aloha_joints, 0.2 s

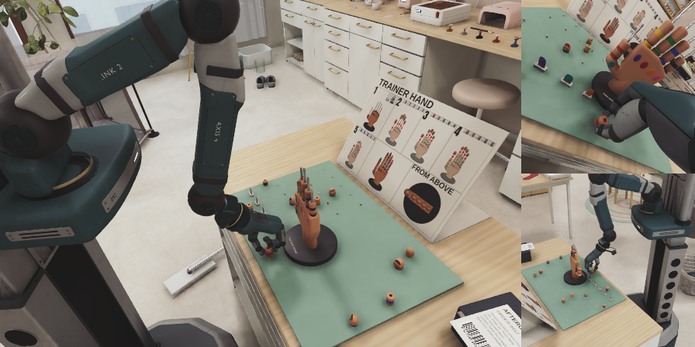R joints -10 62 136 -55 0, 409 76 32, 0 0 -100, 99 17 0, 8, tips 15 29 124, 16 60 125, 6 43 74. Torso joints 718. Base. Camera 465 -512 685, -7 81 -58, 99 0 -12
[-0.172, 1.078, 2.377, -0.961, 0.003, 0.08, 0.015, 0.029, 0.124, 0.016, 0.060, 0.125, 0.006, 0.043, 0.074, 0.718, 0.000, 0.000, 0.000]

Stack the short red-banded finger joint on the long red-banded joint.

[-0.172, 1.058, 2.390, -0.954, 0.003, 0.00, 0.016, 0.039, 0.122, 0.017, 0.051, 0.123, 0.006, 0.043, 0.071, 0.718, 0.000, 0.000, 0.000]
